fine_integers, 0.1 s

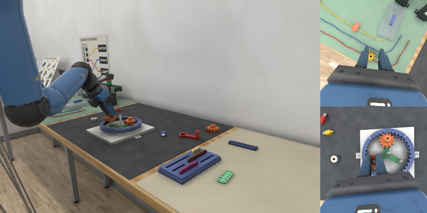R 497 -30 77, 53 0 -85, 1 -100 1, 18. L 460 512 138, 53 12 -84, 23 -97 0, 30. Base. Camera -119 -811 360, 75 61 -26, 63 -78 -4
49676,-2975,7742,30169,174,8647,1755,45983,51242,13821,-29321,-3384,-8757,3013,0,0,0

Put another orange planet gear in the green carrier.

49578,-3007,7196,30168,186,8647,6,45990,51257,13842,-29321,-3384,-8758,3013,0,15,1
